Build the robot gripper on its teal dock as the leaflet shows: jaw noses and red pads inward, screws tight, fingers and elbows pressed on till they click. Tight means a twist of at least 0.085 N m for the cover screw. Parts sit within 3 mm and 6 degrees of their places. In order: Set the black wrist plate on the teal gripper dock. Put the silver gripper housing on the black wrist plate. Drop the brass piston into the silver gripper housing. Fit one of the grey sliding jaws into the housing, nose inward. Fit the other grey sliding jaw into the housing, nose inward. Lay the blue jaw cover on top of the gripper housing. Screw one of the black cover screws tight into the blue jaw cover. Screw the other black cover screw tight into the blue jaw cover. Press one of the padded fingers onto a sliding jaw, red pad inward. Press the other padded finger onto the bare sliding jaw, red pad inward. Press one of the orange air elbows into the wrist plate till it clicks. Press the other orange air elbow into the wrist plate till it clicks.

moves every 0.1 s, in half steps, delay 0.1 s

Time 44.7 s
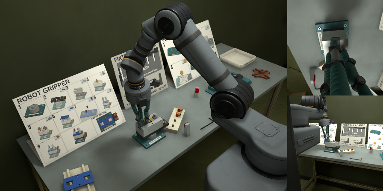C537 R502692460509599508402508521019e526572434

R502504501491500508500
R504506501493500508500
R504504501496500507500
R502504501496500505500
R502504501495500503500
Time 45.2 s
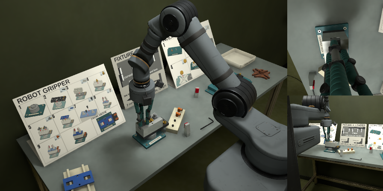C537 R503693461502600503402501520019e530571438

R502504501497500503500
hold
R500500500
hold
hold
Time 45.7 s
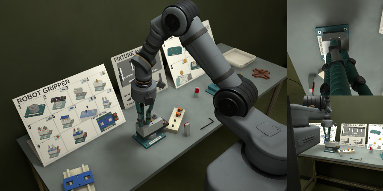C537 R503694461500600500402500520019e531572439

R500500500500500500510
R500500500500500500508
hold
hold
R500496500
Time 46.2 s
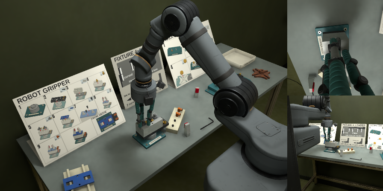C537 R503694461500600500402500520028e531572439

R497474497
R490452491498500499508
R466454468498506499500
R442472446500516500517
R425498432501524498500
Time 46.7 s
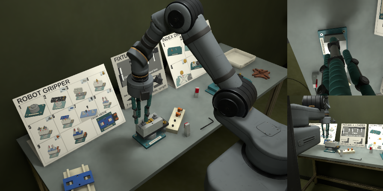C537 R498685456499600500403499524035e532568435

R419514431500530500515
R423522432500536500500
R425524432500540500515
R421524431499542502500
R419524431499542502515
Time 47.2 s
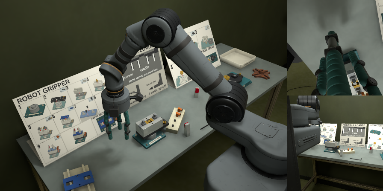C537 R475690435501600500418500558063e513574420

R421524431499542502500
R425522432499542502516
R423522432499540502500
R422524434499536502514
R422524434499532502500
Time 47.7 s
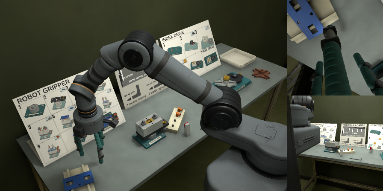C537 R453697416501600500447501585086e497586406

R427524437499528502510
R447530454501518503500
R470534474501508503500
R488522492
R496506501
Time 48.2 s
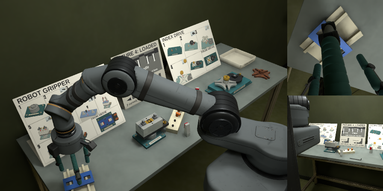C537 R441704405501600500460500592096e489597398

R498500499499500502500
R501500498
R500502500
R499516504
R498530506
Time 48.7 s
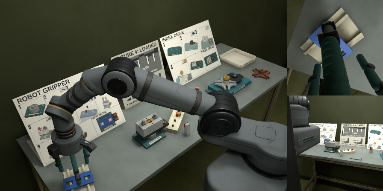C537 R441706405500600500460500592096e489598398

R499536504
R497534501499502502500
R499528502
R499522502
hold
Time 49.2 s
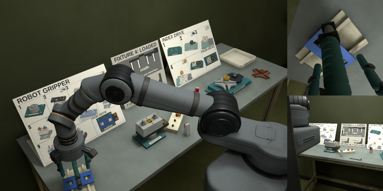C537 R440714406500600500461500592096e487604399

R500504500
hold
R500500500500500500460
R500500500500500500460
R500500500500500500460
R500500500500500500460
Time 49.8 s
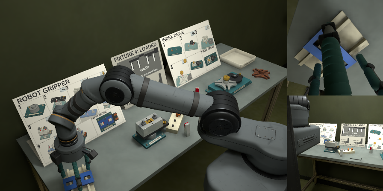C537 R440715406500600500461500592088e487605399

R500500500500500500460
R500500500500500500490
R500500500500500500490
R500500500500500500490
hold
hold
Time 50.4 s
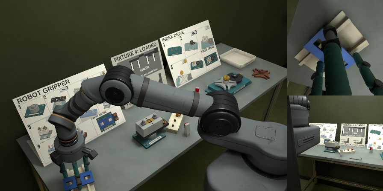C537 R440715406500600500461500592078e487605399

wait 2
R503474503
R510446509
R531436529498496499500
R554440548497494497500
R568452563495494494500
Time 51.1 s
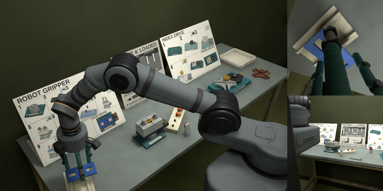C537 R447702412499600499459500591078e493592404

R575466570495492494500
R576472572495490494500e543458551
R576470570494490494500
R577470568494490494500
R578470573494488494500
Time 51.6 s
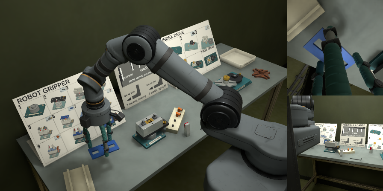C537 R465694430503600495452506587078e503582416

R578470573494488494500
R576470572494488494500
R575472568494490494500
R575470570493490496500
R576470572495490496500
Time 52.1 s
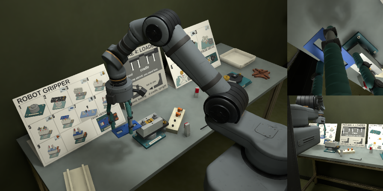C537 R489685451509599488442514580078e520575433

R576474570495492496500
R573488567495492496500
R566506563497494497500
R542530540
R517542518
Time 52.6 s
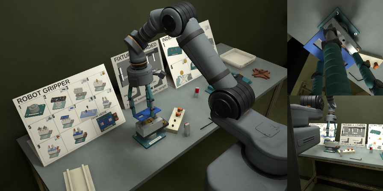C537 R506683468511598485437519576078e530575443

R503528503
R499508497500500500500
hold
hold
R500502500
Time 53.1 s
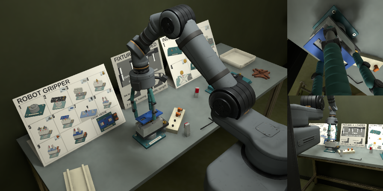C537 R507688468512598485437519575078e529578446

R499504502
R501506503
R501508503
R500508500
R498506499
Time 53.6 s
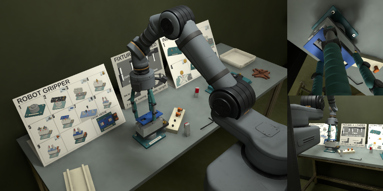C537 R507690469512598485437519576078e529578447

R498506499
R499506502
R499508502
R499508502
R500508500
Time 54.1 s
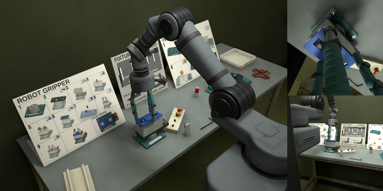C537 R507692469512598485437519576078e528580448

R503506497502502501500
R504502495
R504498495
R504500495502500501500
R504502495510500507500
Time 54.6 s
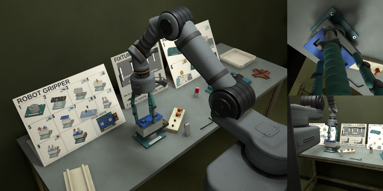C537 R507693468510599487438517576078e529579447

R504502495519500514500
R505500497517500514500
R502502501512500510500
R499504502
R497504501
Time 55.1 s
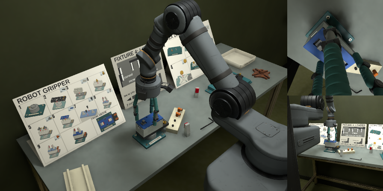C537 R508694468500600500437500578078e532572443

hold
hold
R500502500502500501511
hold
hold
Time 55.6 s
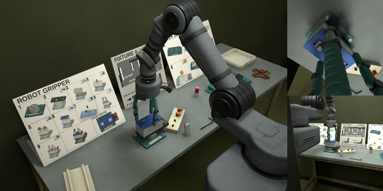C537 R507694468499600500437500577083e532573443

hold
R502494501
R506474502
R513456506500498500493
R540458521500486500500
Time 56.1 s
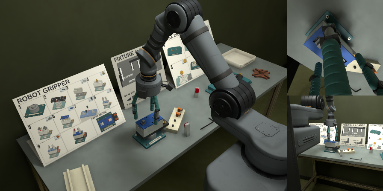C537 R509689469499600500436499577089e535569441

R566468537500472500485
R583482549500462500500
R587496550499456497488
R586510548501454498500
R578526545501456498488
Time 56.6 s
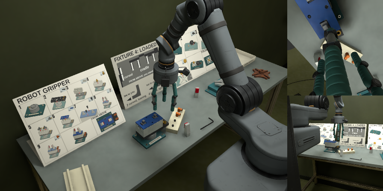C537 R530685481500600500413500549066e551567449

R563552534501466498500
R541570523500478500492
R519566512
R507552504
R500526500
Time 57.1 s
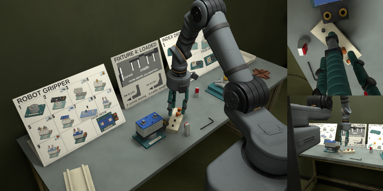C537 R540701487500600499405500533055e554576461

R500506500
hold
R500500500
R498502499500500500489
R499510497
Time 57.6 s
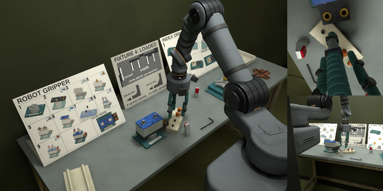C537 R540702487500600500406500533054e554577461

R501518498501500498480
R500522500
R500524500502500501484
R500524500
R501524498
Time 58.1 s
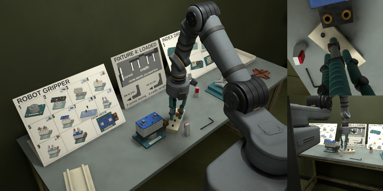C537 R540708486500600500406500533024e552581464

R500524500
R500522500
R500512500
R501504498
hold
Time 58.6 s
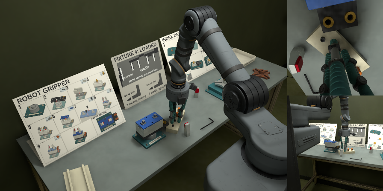C537 R540713486500600501406500533024e551584465

R500500500500500500476
hold
hold
hold
hold
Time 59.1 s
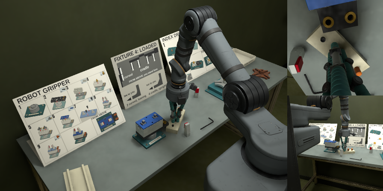C537 R540713486500600501406500533009e551584466

hold
hold
hold
R500472500
R497442497
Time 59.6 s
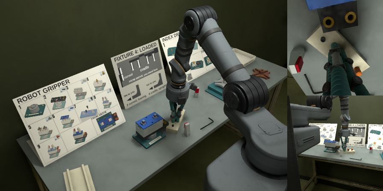C537 R540710486500600501406500533009e551582464

R487420488498496499500
R474412475498490499500
R456420461498478499500
R439432447499466497500
R429444438499458497500
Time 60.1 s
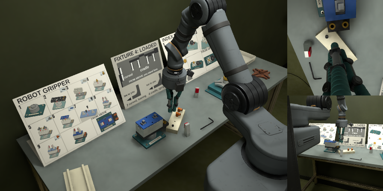C537 R531689478500600501402500517009e551567449

R426458435498454499500
R425478432498458499500
R429496438500466500500
R454522460499480502500
R480540483
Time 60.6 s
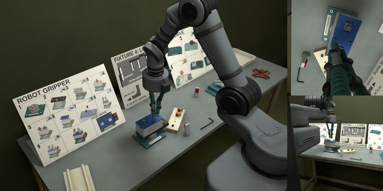C537 R513685462501600501401501484009e540565437

R497530497
hold
R502500501500500500500
hold
R500500500
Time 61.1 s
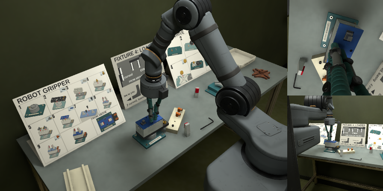C537 R513689462500600500401500484009e539567439

hold
R500504500
R502508501
R501508503
R499506502
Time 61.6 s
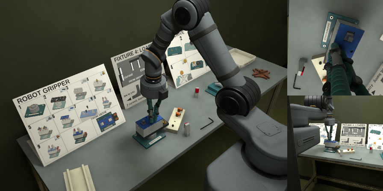C537 R513690462500600500401500484009e538568440

R500506500
R501506498
R501506498
R500506500
R499506502
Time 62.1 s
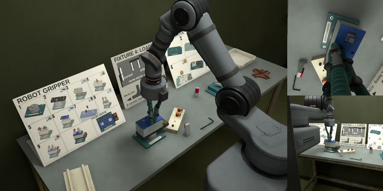C537 R513692462500600500401500484009e537569440

R500506500
R500500500
hold
hold
hold
hold
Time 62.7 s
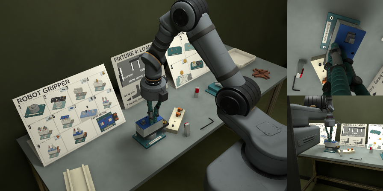C537 R513692462500600500401500484009e537569440

hold
R501500498500532500500
R501500498500564500500
R501500498498588499500
R501500498498606499500
R501500498500614500500
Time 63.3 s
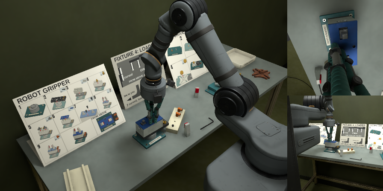C537 R513692462500600500412500547009e536569440

R501500498500614500500
R501500498499614502500
R501500498499616502500
R500500500500616500500
R500500500498616499500
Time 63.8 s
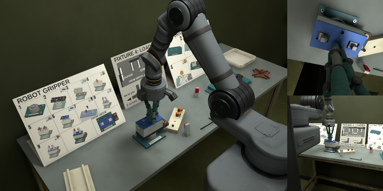C537 R513692462500600501502499600008e534568439

R500500500499614502500
R500500500500614500500
R500500500500614500500
R500500500500616500500
R500500500500616500500
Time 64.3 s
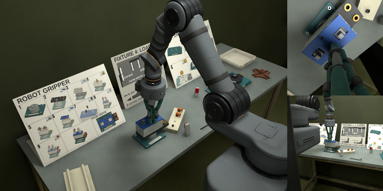C537 R513692462501600500591499542008e532568437

R500500500500614500500
R500500500502614501500
R500500500502614501500
R500500500499614502500
R500500500499614502500
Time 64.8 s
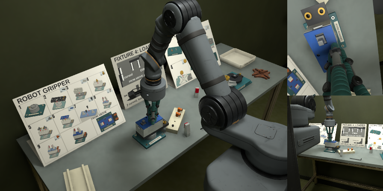C537 R513692462500600500578500438008e531569435

R500500500500614500500
R500500500501616498500
R500500500500614500500
R500500500500606500500
R500500500500566500500
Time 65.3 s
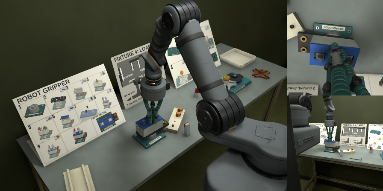C537 R513692462500600500492500400008e530570433

R500500500500522500500
hold
hold
R500500500500454500510
R500500500500406500507
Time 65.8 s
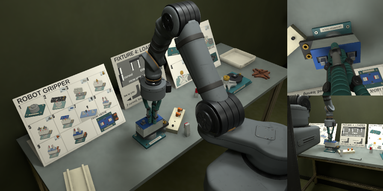C537 R513692462500600500486500401009e530570433

R500500500500390500500
R500500500500390500500
R500500500500390500500
R500500500500388500500
R500500500500388500500
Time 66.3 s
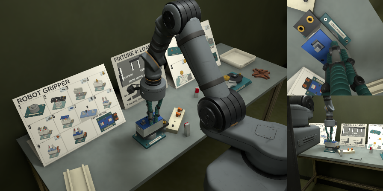C537 R513692462500600500580500440016e531569435

R500500500500390500500
R500500500500390500500
R500500500500390500500
R500500500498390499500
R500500500498390499500
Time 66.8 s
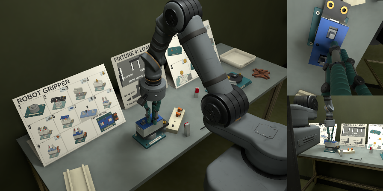C537 R513692462500600500591499541016e532568437

R500500500500390500500
R501500498500390500500
R501500498500390500500
R500500500498390499500
R499500502498390499500
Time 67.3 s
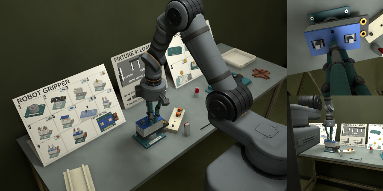C537 R513692462500600501519499598016e533568438

R500500500500388500500
R500500500500390500500
R500498500500390500500
R500500500500390500500
R500500500500392500500
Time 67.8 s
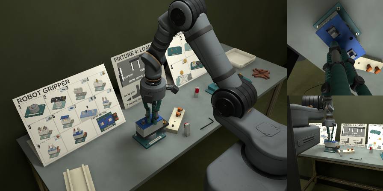C537 R513692462500600500417500556016e536569440

R500500500500406500500
R500500500500432500484
R500500500500488500500
R500500500500546500500
R500500500500584500500
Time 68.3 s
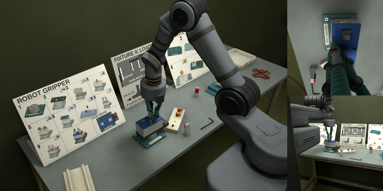C537 R513692462500600500403500526009e537569440

R501500498500604500500
R501500498500610500500
R501500498499610502500
R500500500499612502500
R500500500498610499500
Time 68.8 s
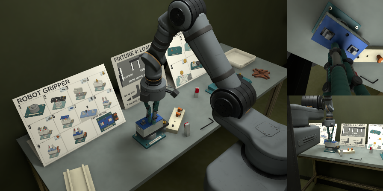C537 R513692462500600501463499593009e535568440

R500500500498610499500
R500500500500610500500
R500500500502610501500
R500500500499612502500
R500500500499610502500
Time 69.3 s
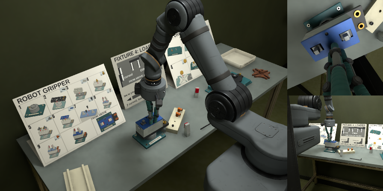C537 R513692462501600500564499577009e533568438

R500500500500610500500
R500500500500610500500
R500500500500610500500
R500500500500610500500
R500500500500610500500
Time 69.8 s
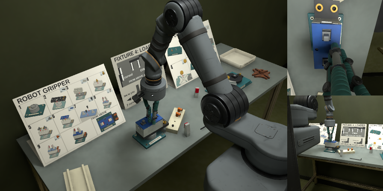C537 R513692462500600500596500471008e532569436

R500500500500610500500
R500500500500612500500
R500500500500610500500
R500500500500610500500
R500500500500610500500
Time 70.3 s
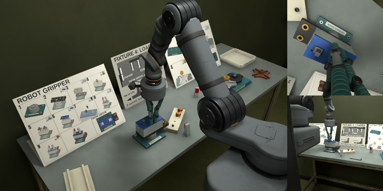C537 R513692462500600500532500405008e531569435

R500500500500602500500
R500500500500562500500
R500500500500522500500
hold
hold
